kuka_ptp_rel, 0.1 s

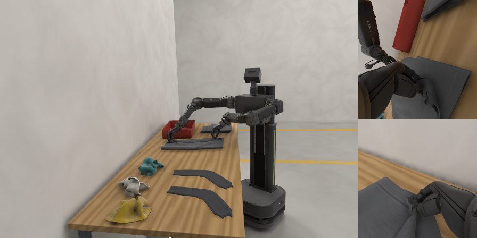R joints 94 62 -113 84 -131 40 -70, 645 -412 30, 39 32 -86, 63 -77 0, 0, tips 10 44 100, 19 47 104, 4 52 106, -11 45 102, -23 46 92. L joints 84 -2 -101 113 36 -74 47, 364 -175 28, 38 13 -91, -34 94 -1, 0, tips 17 -41 102, 19 -51 106, 3 -47 105, -10 -43 102, -23 -44 92. Torso joints 616. Base. Camera 2014 1122 676, -67 -70 -22, -71 70 -6

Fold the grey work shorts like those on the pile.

R: PTP_REL {A1 0.29, A2 -0.33, A3 -0.32, A4 -0.20, A5 1.00, A6 0.83, A7 -1.12}
L: PTP_REL {A1 -0.39, A2 0.16, A3 0.31, A4 -0.15, A5 0.35, A6 0.14, A7 -0.41}
